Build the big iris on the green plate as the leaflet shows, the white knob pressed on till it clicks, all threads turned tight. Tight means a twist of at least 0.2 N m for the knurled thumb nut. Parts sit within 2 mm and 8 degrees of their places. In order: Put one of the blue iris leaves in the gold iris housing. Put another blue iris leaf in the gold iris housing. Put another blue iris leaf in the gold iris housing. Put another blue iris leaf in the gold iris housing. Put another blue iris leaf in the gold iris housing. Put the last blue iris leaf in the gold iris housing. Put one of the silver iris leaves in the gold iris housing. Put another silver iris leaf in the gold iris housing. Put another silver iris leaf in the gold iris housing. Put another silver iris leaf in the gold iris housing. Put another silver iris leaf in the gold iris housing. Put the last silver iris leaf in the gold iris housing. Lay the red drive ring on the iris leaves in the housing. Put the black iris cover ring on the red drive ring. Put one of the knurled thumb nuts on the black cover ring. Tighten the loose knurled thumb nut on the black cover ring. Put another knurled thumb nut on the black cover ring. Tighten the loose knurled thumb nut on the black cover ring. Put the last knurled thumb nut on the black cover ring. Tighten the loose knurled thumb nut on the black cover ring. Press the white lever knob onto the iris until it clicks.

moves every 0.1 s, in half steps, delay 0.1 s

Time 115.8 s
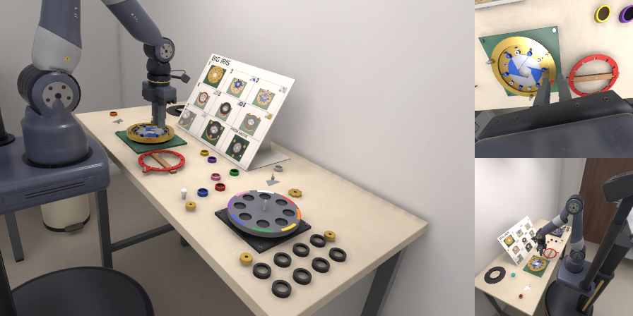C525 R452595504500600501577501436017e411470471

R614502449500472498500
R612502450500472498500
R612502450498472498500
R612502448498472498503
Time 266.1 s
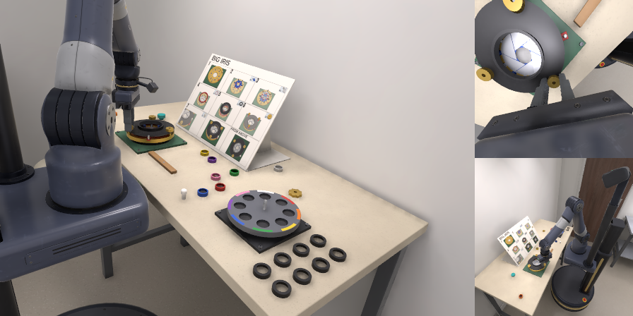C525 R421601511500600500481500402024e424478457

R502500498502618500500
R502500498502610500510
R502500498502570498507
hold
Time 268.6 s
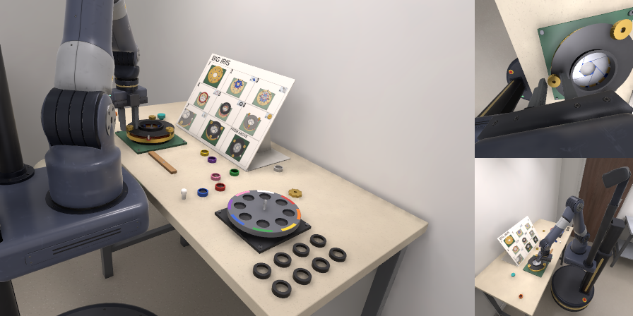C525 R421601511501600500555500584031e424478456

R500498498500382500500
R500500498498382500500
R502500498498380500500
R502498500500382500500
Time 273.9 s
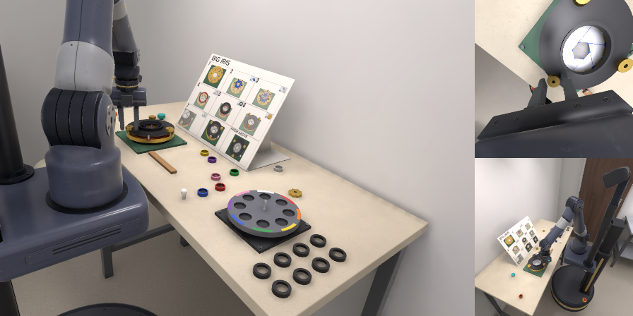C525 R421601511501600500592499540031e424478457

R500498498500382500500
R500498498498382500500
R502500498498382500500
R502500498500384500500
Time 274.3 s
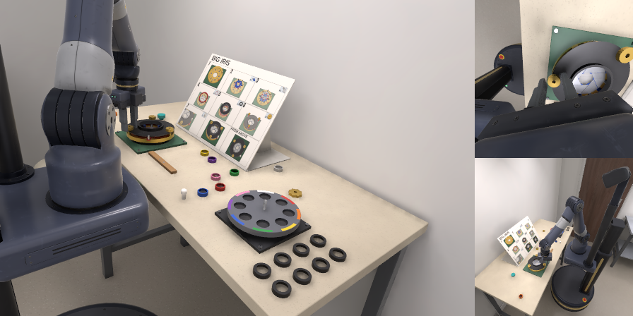C525 R421601511501600500527500596031e424478456

R500498498500382500500
R500498498500384500500
R502498498498384500500
R502498498498382500500
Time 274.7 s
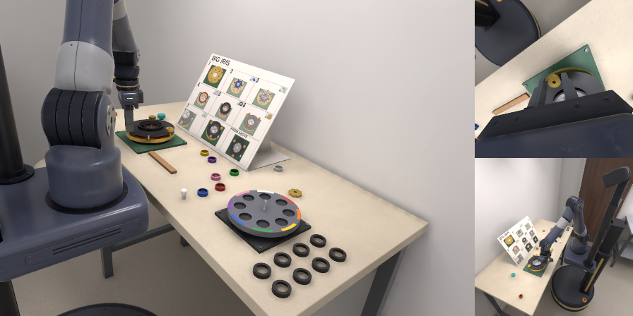C525 R421601511501600500442500581031e424478456

R500500500500390500469
R500500500500432500500
R502498498500486500500
R502498498500546500500
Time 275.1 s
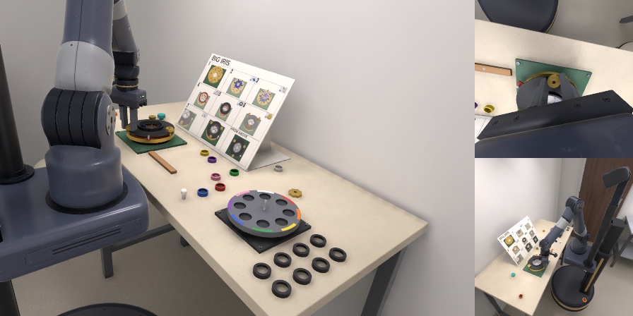C525 R421601511501600500410501543024e424478456

R502498498500590500500
R502498498502610500500
R502498498502614500500
R502498498502612500500
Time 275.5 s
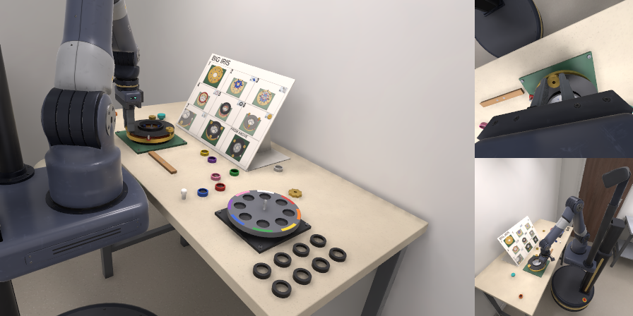C525 R421601511501600500464500593023e424478456

R502498498502614500500
R502498498502614500500
R502498498502612500500
R502498498502614500500
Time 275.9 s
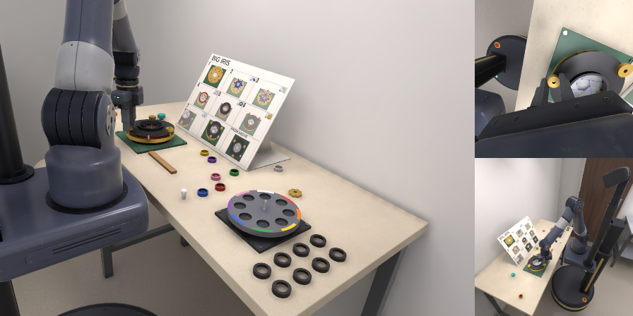C525 R421601511501600500547500588023e424478457

R502498498502614500500
R502498498502614500500
R502498498502614498500
R502498498502612498500
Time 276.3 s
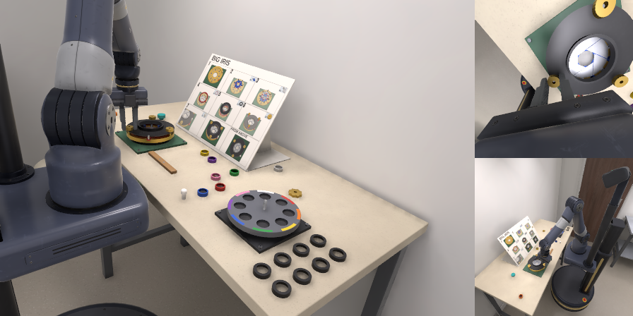C525 R421601511500600500598500521023e424478457

R502498498502614500500
R502500498502612500500
R502500498500612500500
R502500498500614500500
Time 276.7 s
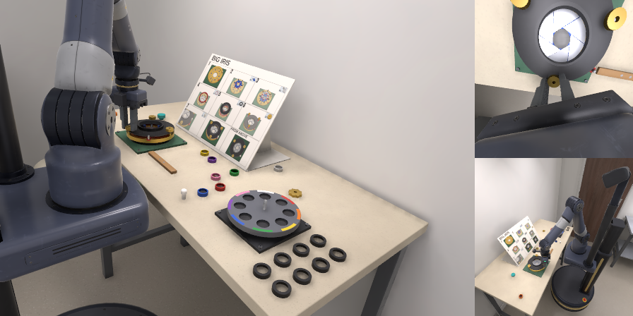C525 R421601511500600500580500440023e424478457

R502500498502614500500
R502500498502612498500
R502500498500614500500
R502500498500612500500
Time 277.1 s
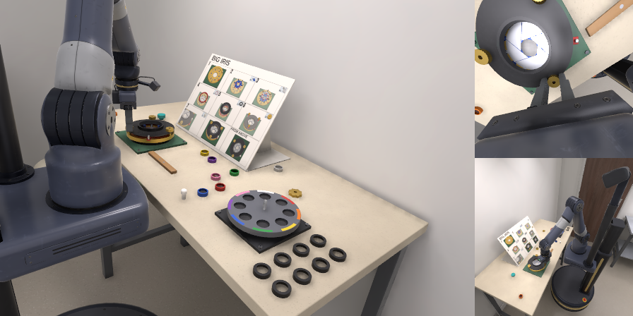C525 R421601511500600500506500400023e424478457

R502500498502612500500
R502500498502614500500
R500500498500608500500
R500500498500566500500
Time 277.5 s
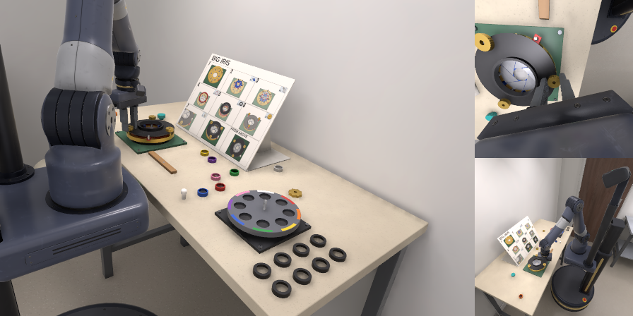C525 R421602511500600500431500427024e424478457

R502498498500526500500
R502498498
hold
hold
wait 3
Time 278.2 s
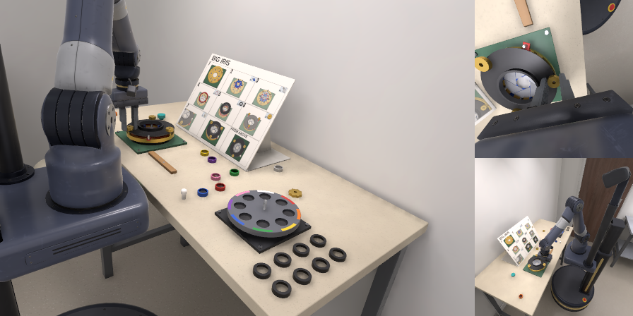C525 R421602511500600500424500435024e424478457

R502498498500522500500
R502498498500540500500
R500498498502530500500
R500498500502512500500
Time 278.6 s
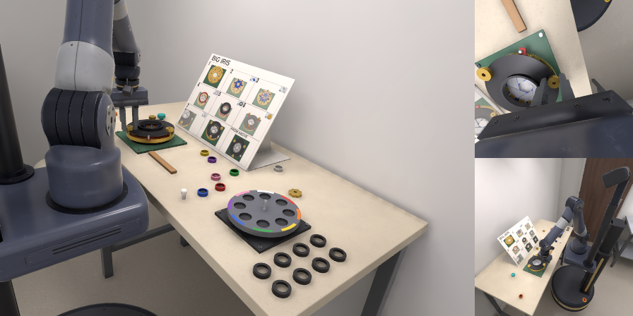C525 R421602511500600500413500450024e424478456

hold
hold
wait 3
R500498500500500500510
R500498500500500500508
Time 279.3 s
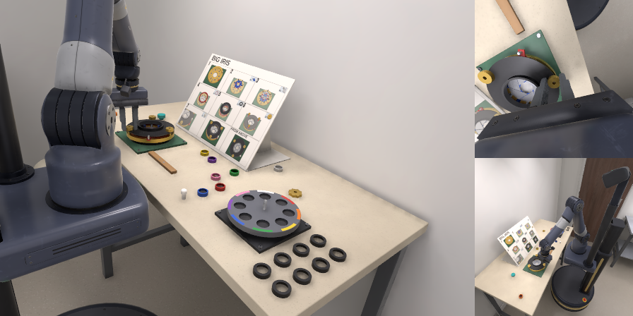C525 R421602511501600500413501451024e424478457

hold
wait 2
R502500498
hold
hold
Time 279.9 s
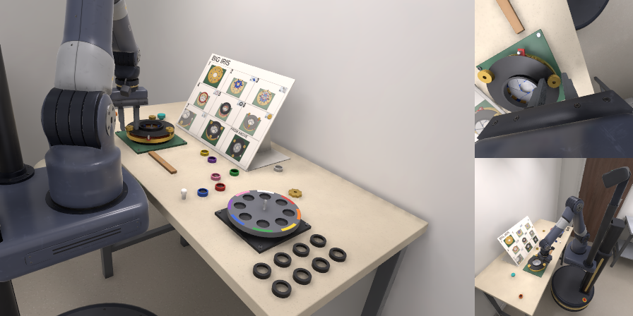C525 R421602511501600500413501451032e424478457

hold
R500494498
R501486496
R509478486
R519474473500498500500
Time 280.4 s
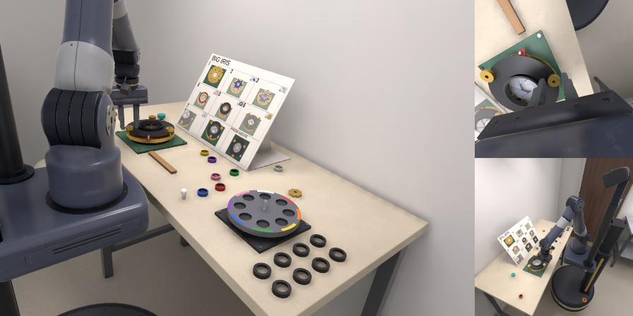C525 R422599510501600500413501451032e425477454

R533476452
R545480433500496500500
R556488419500494500500
R564496407500494500500
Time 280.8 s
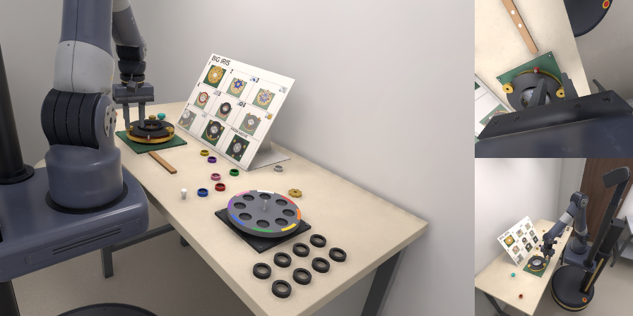C525 R431595496500600500414501449032e428472442

R567498402500494500500
R566498404500494500497
R564500405498494500500
R565500402498494498500
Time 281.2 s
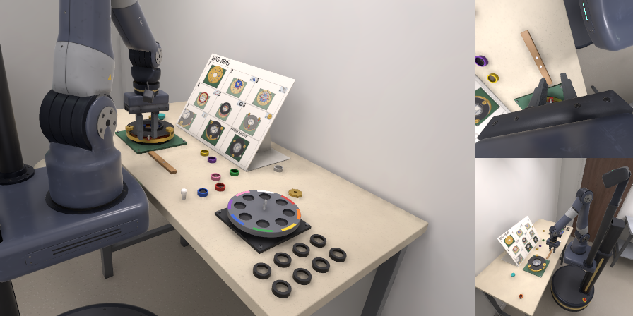C525 R446595475500600501417500445029e431468428

R567498402500494498500
R567498404500494498500
R566500404498494498500
R566500404498494500500
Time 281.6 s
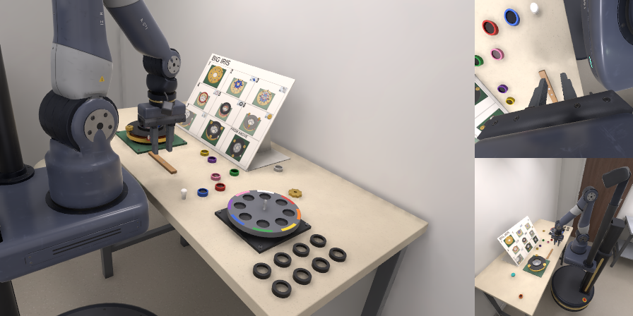C525 R460595454500600501419500441029e430467417

R564502409500494500500
R560508416500494498500
R547514433498494498500
R535518452
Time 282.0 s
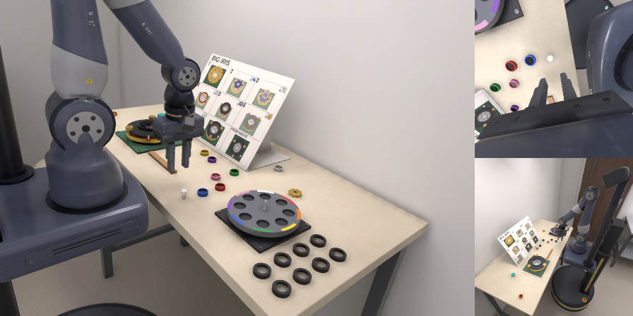C525 R472597437500600501422500438029e432467415

R521518473
R510514490
R503508497
hold
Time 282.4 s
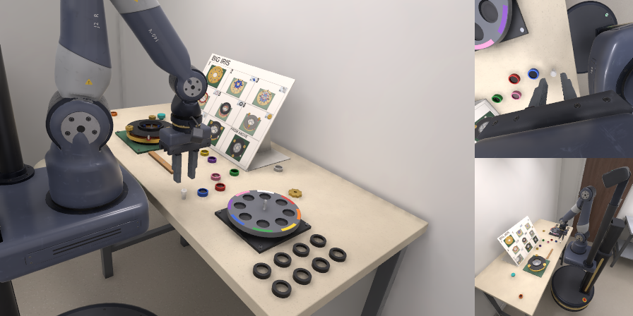C525 R475600433500600500422500437029e437467417

hold
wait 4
R500500502
hold
hold
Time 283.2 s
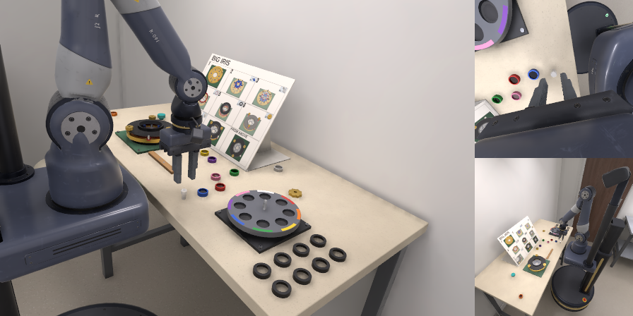C525 R475600433500600500422500437029e437468417

hold
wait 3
R500514500
R498528500500498500500
R498538500
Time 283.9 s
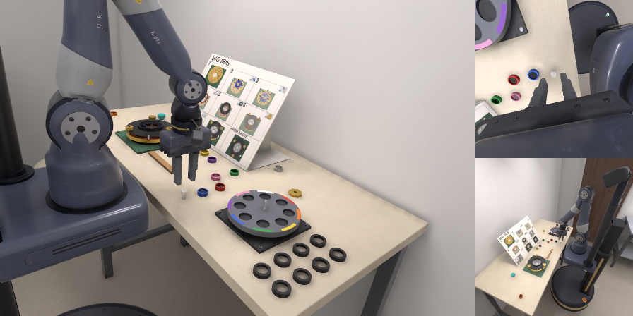C525 R475603434500600500423500437029e442468419

R500538500
R500528500
R500518500
hold
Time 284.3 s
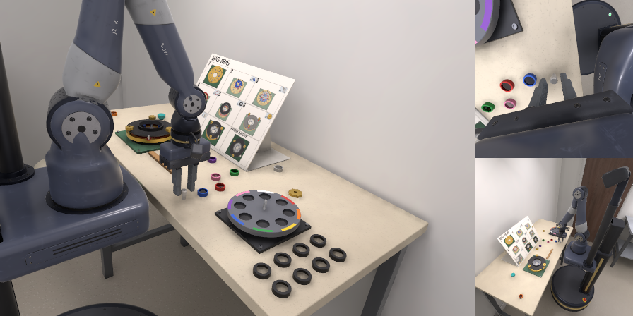C525 R475609434500600500423500437029e451471423

hold
hold
R500500500500500500471
hold
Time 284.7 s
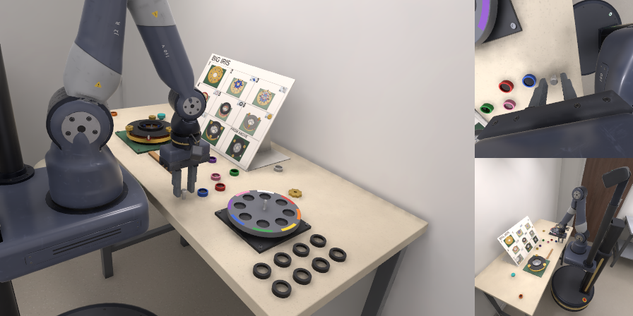C525 R475610434500600500423500437027e451471423

hold
hold
hold
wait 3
R500484498
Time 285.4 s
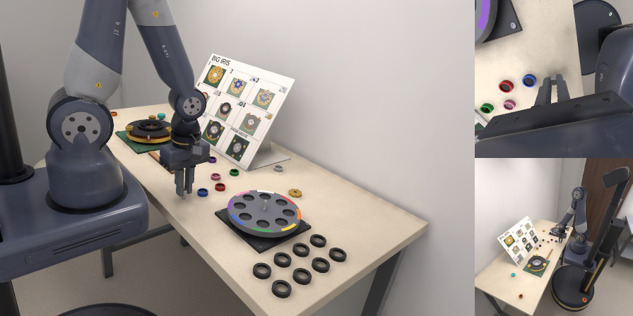C525 R475610434500600500423500437013e451471423

R500466500
R495446507500494500500
R491432516500486502500
R479436537500470502500
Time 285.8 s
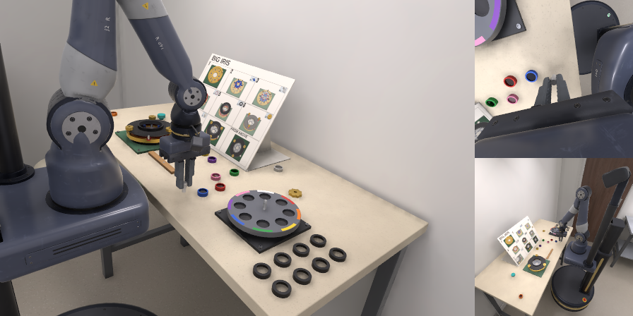C525 R475601435500600500425500434013e436467417

R467452564500452500500
R455474587500434500500
R446492601502422502500
R442500611502416502500
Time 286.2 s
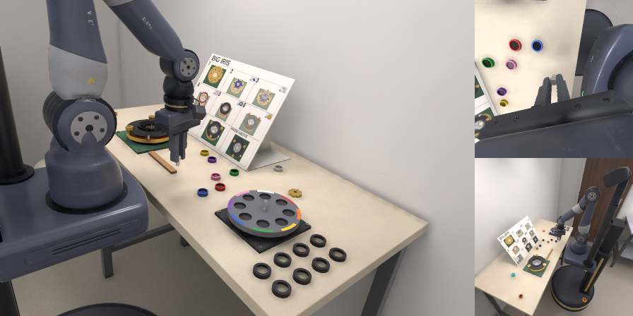C525 R466592450501600499457500410013e429467415

R442502612502416502500
R442502612500416502500
R442502611500416502500
R442502611502416502500
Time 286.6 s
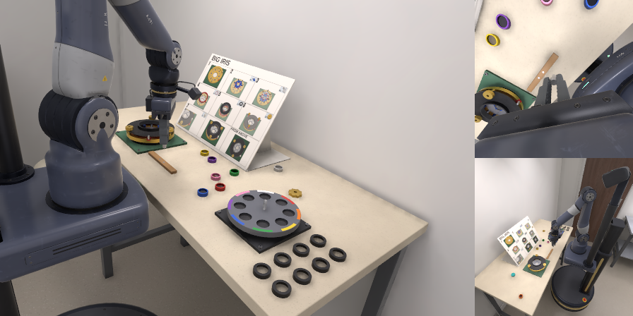C525 R453592475501600500520499402013e432468428

R443504608502418502500
R449506597500426502500
R459508578500440502500
R474510551502460502500
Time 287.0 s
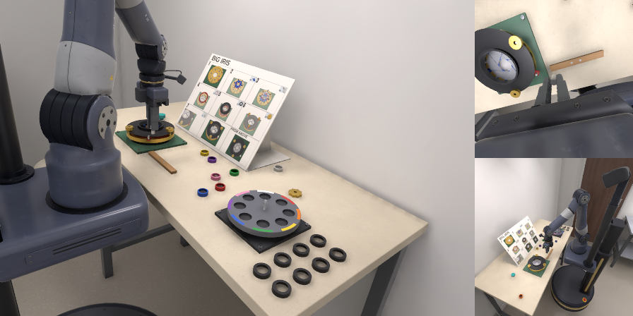C525 R441592496500600500570500428013e431472442

R487508525502478502500
R496504509
R500502502500498500500
hold
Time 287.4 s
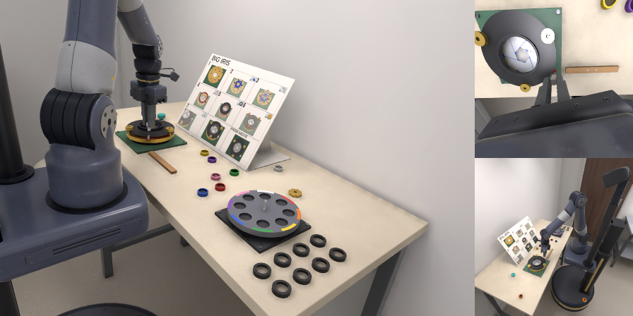C525 R439594502500600501580501440013e431473445

hold
R500498498
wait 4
R502500498
hold
R501498496
hold
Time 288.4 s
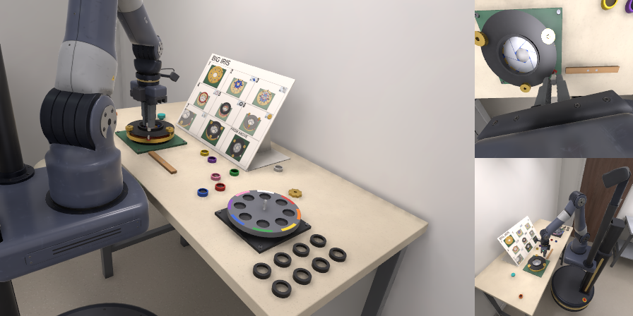C525 R439594502500600500580500440013e431473445

hold
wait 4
R500506498
R500512498502500502500
R500512498
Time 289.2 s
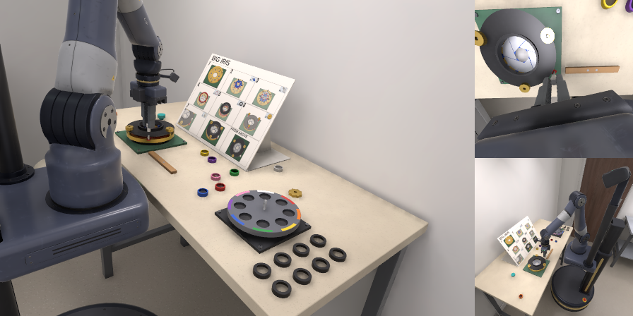C525 R438595502499600501580501440013e431473446

R499510496
R500508498
R502506498
R502506498
